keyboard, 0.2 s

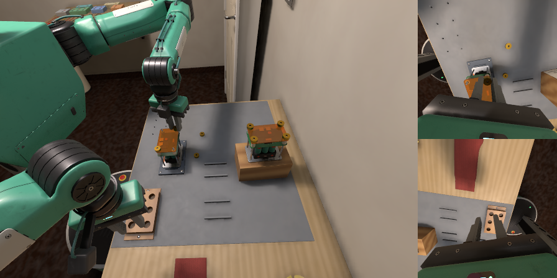R -190 418 138, 1 100 1, -94 1 -34, 28. L -146 473 479, 0 100 1, 94 0 -34, 19. Base. Camera 592, -5 75 66, 100 7 0

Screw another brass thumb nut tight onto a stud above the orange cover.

L> e17 x19
